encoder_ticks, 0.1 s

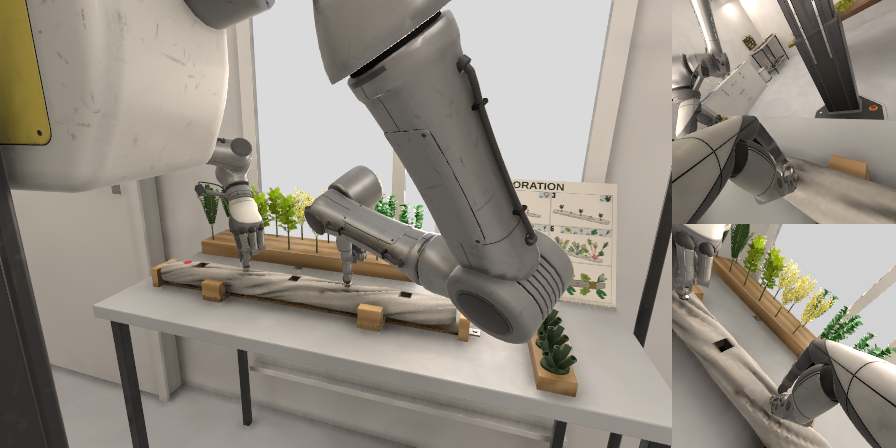R joints 15 32 -45 112 8 -70 47, 555 -162 52, -1 1 -100, 98 18 -1, 3, tips 16 36 135, 17 63 136, 7 47 80, -11 43 71. L joints 57 33 -68 76 104 -76 -92, 580 98 52, 1 0 -100, 72 70 0, 3, tips 16 -37 134, 17 -64 136, 7 -47 80, -11 -44 72. Torso joints 888. Base. Camera -234 -334 397, 93 24 -27, 24 -97 0
2219,2414,1537,3321,2140,1248,2578,3,16,36,135,17,63,136,7,47,80,-11,43,71,2694,2418,1269,2913,3231,1184,1006,3,16,-37,134,17,-64,136,7,-47,80,-11,-44,72,888,0,0,2048

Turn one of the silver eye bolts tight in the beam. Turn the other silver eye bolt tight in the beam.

2195,2274,1573,3267,1935,1067,2787,0,17,39,134,16,64,135,7,47,79,-11,43,72,2751,2332,1217,2801,3229,1019,737,0,16,-39,133,17,-62,135,7,-47,81,-11,-44,72,890,0,0,2048
